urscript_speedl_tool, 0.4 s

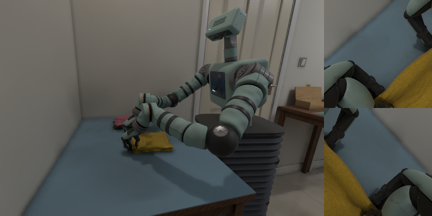R -149 355 769, 11 99 -2, -94 10 -34, 4, tips 14 22 104, 18 38 104, 4 38 105. L -123 355 650, 10 97 22, 99 -12 8, 4, tips 14 -21 104, 18 -38 104, 4 -38 105. Base. Camera 371, 1 25 97, 100 -4 0

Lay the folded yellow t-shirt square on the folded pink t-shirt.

speedl(in_tool([0.001, 0.000, -0.036, -0.04, 0.00, 0.00]), a=5) # right
rq_move(255) # right
set_thumb([0.000, 0.000, 0.000]) # right
set_index([0.000, 0.000, 0.000]) # right
set_middle([0.000, 0.000, 0.000]) # right
speedl(in_tool([0.008, 0.001, -0.033, 0.05, -0.01, 0.01]), a=5) # left
rq_move(255) # left
set_thumb([0.000, 0.000, 0.000]) # left
set_index([0.000, 0.000, 0.000]) # left
set_middle([0.000, 0.000, 0.000]) # left
set_base([0.000, 0.000, 0.000])
